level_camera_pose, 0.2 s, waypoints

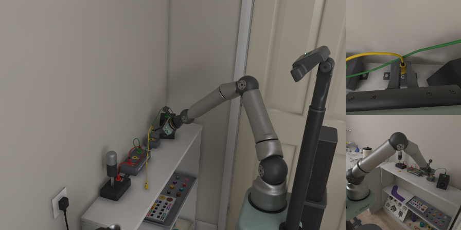R -62 988 1803, -73 61 32, 30 -15 94, 12. Camera 1069, 1 44 90, 100 -3 0
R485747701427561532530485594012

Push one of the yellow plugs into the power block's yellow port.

R483748701422556529533496594000
